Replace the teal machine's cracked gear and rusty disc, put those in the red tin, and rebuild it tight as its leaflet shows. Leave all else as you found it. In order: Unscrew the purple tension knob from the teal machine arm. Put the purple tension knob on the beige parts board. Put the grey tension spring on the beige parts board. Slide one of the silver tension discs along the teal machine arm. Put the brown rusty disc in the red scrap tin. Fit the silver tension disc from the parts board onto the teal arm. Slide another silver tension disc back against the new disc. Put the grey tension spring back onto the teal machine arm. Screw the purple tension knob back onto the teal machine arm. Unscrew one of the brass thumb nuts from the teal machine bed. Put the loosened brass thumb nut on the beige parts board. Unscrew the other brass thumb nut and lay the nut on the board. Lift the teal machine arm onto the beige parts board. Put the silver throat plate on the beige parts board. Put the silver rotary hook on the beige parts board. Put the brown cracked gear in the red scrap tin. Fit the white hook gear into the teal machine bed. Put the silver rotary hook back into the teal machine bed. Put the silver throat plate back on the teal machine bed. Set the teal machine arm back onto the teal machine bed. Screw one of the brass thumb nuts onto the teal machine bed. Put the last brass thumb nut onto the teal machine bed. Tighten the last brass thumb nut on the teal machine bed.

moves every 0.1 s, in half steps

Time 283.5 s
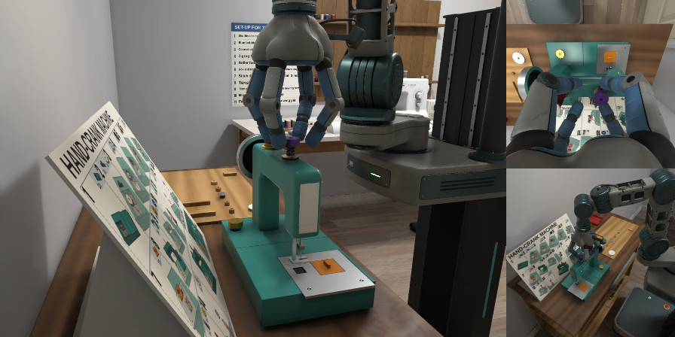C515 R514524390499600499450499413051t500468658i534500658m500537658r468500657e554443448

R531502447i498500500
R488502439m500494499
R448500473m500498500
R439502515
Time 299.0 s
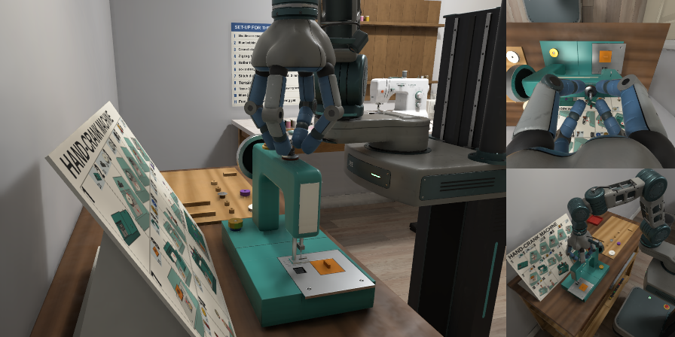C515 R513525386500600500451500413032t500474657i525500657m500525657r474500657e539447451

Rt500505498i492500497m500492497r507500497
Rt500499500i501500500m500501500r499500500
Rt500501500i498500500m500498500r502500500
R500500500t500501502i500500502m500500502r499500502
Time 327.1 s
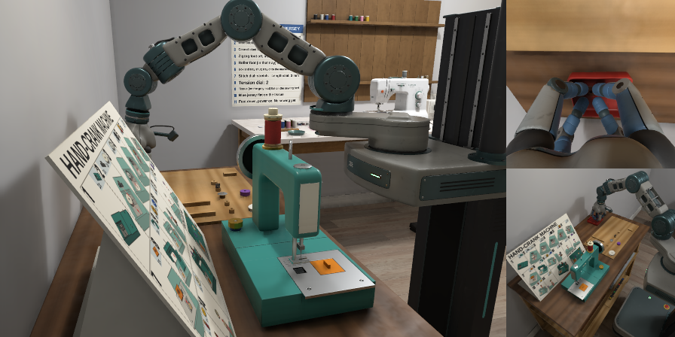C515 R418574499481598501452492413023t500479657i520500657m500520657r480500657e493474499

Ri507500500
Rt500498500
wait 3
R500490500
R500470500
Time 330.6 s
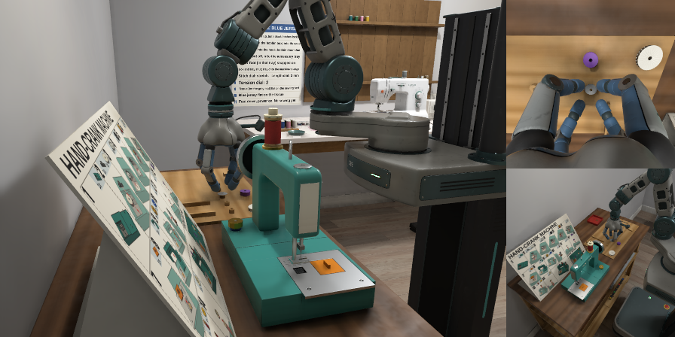C515 R481569477500600500451500413034t500473657i527500657m500526658r473500657e524448492

R500520500t500504499i496500498m500495498r505500498
R500512500t500506498i493500497m500492497r508500497
Rt500499500i501500500m500501500r499500500
Rt500501500i498500500m500498500r502500500
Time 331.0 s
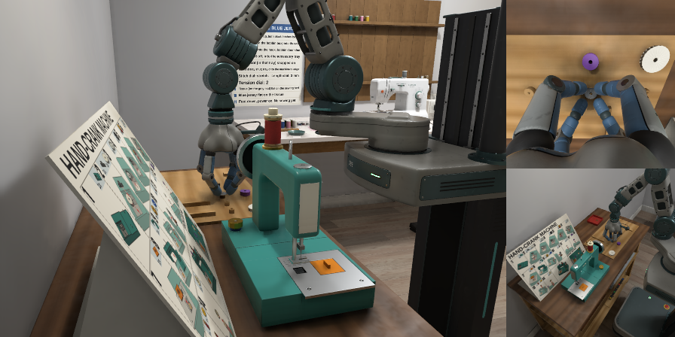C515 R481572477500600500451500413025t500477656i522500655m500521656r478500656e522449491

Rt500501501i501500502m500500502r500500502
Rt500503501i499500502
Rt500503501i498500501m500498501r502500501
Rt500504501i497500501m500496501r503500501
Rt500505500i495500500r504500500
Rt500505500i495500500m500495500r505500500
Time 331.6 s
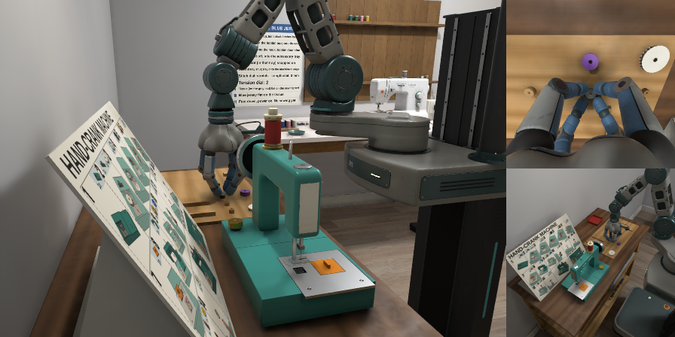C515 R481572477500600500451500413018t500481658i520500657m500519658r480500657e522449491

Rt500506500i495500500m500494500r505500500
Rt500505500i495500500m500494500r505500500
Rt500506500i495500500m500495500r505500500
Rt500506500i495500500m500494500r505500500
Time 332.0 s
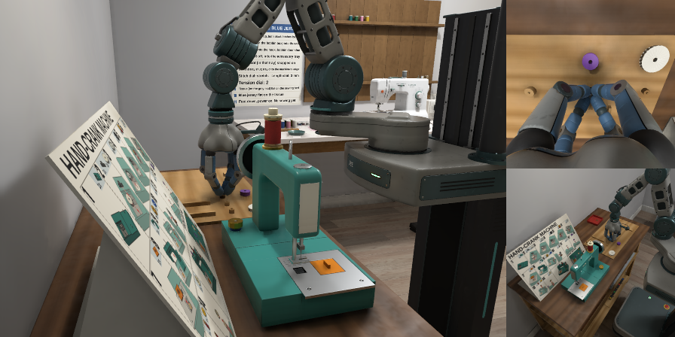C515 R481572477500600500451500413005t500488658i514500658m500512658r487500658e522449491

Rt500506500i495500500m500494500r505500500
Ri494500500m500494499r506500500
Rt500505498i493500499r507500499
Rt500506497i494500497m500492496r506500497
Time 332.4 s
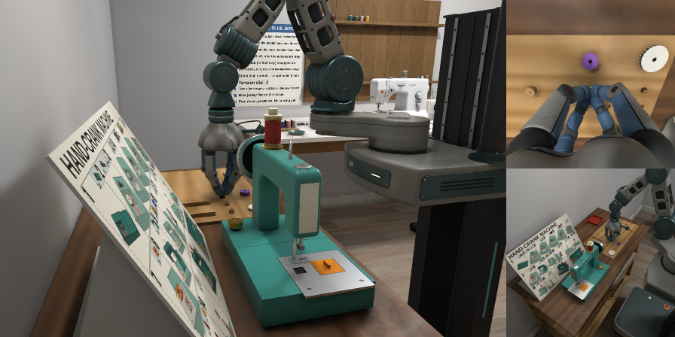C515 R481572477500600500451500413003t500490660i512500659m500511660r488500659e522449491

Rt500510494i490500493m500488493r510500493
Rt500513493i485500491m500483491r515500491
hold
Ri486500492
Rm500484491
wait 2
R500482500
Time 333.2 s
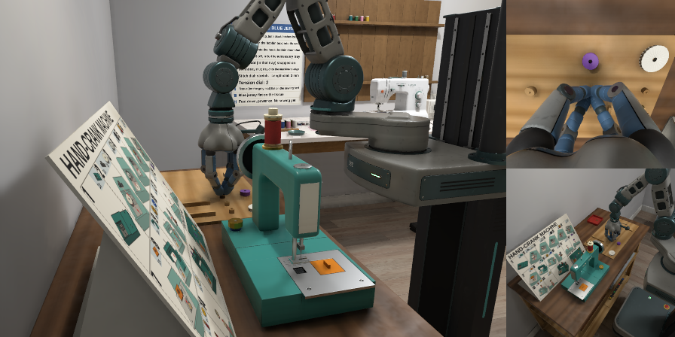C515 R481572477500600500451500413002t500490659i512500658m500511659r489500659e522449491

R500458500
R502428496
R500408487
R497410463
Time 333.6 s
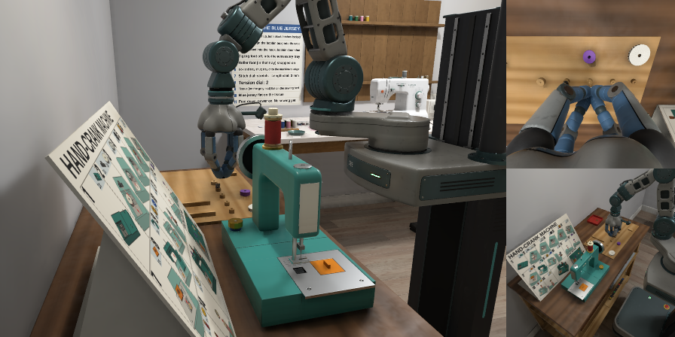C515 R481558476499600500451500413002t500490659i511500658m500511659r489500658e532445494

R495422436e528492492
R494430416
R495432410
R495434407
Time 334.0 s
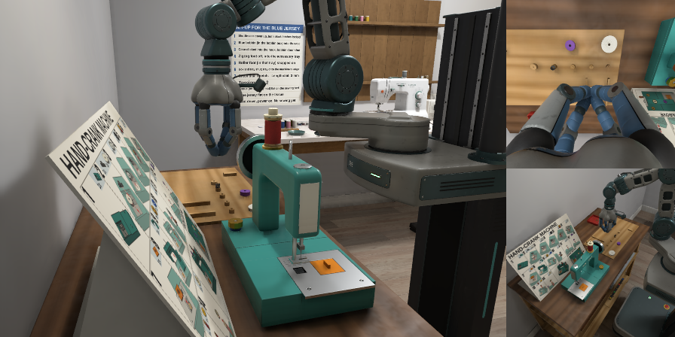C515 R480542460499600500451500413002t500490659i511500658m500511659r489500658e537443490

R494434406
R493434409
R495434407
R494436406
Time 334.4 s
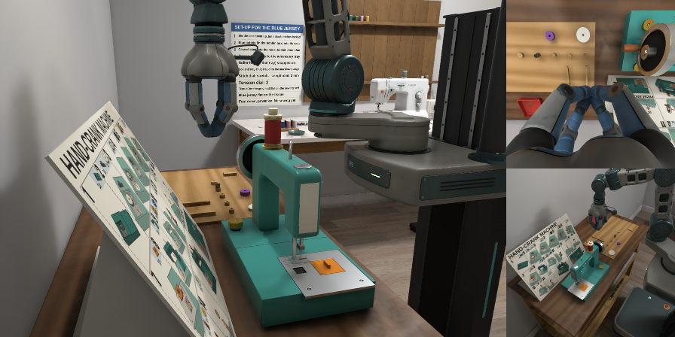C515 R479528441500600500451500413002t500490659i511500658m500511659r489500658e535444482

R495436405
R502442407
R512448406
R526460404
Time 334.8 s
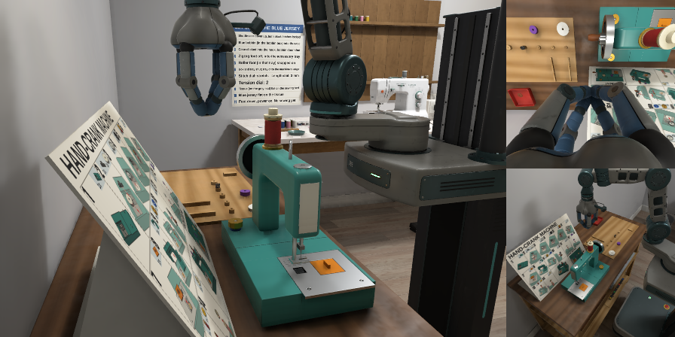C515 R479517424500600500451500413002t500490659i511500658m500511659r489500658e533445470

R538472402
R548482402
R554486402
R558488404
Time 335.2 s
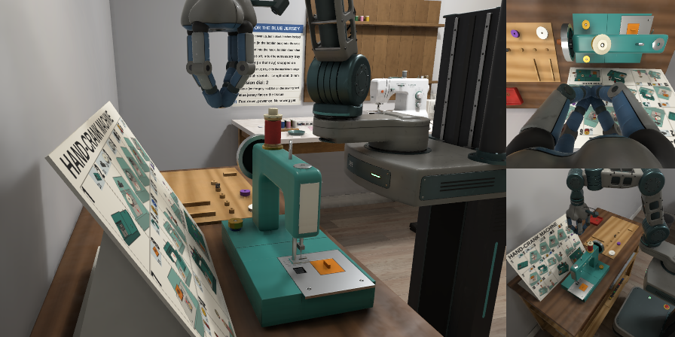C515 R488511401500600500451500413002t500490659i511500658m500511659r489500658e534447457

R560490410
R571498432
R582508457
R580518483
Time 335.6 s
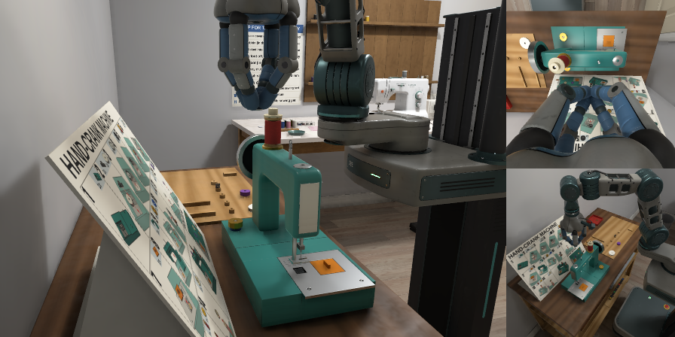C515 R503510386500600500451500413002t500490659i511500658m500511659r489500658e539447449

R568530497
R541540502
R517540501
R501526502
